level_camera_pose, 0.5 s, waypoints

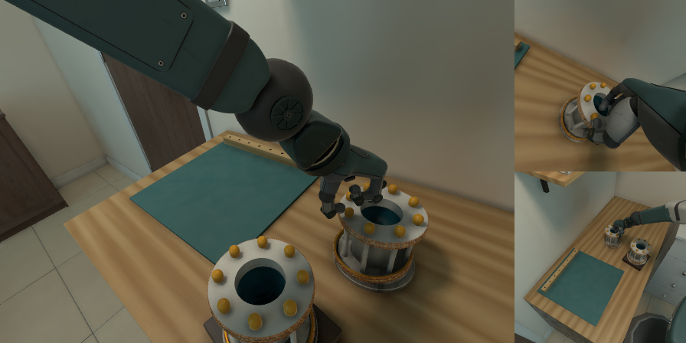R 108 294 294, 1 100 0, 95 -1 32, 10, tips 17 28 106, 18 62 107, 7 44 69. Base. Camera 425, -7 57 82, 99 13 0
R527574324501600500595499532010t500500500i500500500m500500500 B500500500

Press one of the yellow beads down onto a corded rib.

R527566323515599508595484527014t500498500i499505501m500500506
